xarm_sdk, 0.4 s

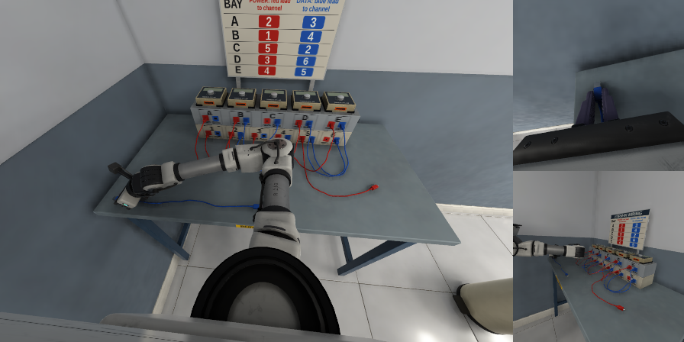R 520 509 19, -2 81 -59, 100 2 0, 14. Base. Head 5 50. Camera 247 7 541, 64 6 -76, 9 -100 0
arm.set_servo_cartesian([519.6, 508.7, 18.6, 179.7, -54.2, 91.5])
arm.set_gripper_position(108)
base.move(0.0, 0.0, 0.0)
head.move(5.0, 49.9)

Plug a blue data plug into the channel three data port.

arm.set_servo_cartesian([549.2, 457.8, 58.8, 179.6, -54.2, 82.4])
arm.set_gripper_position(0)
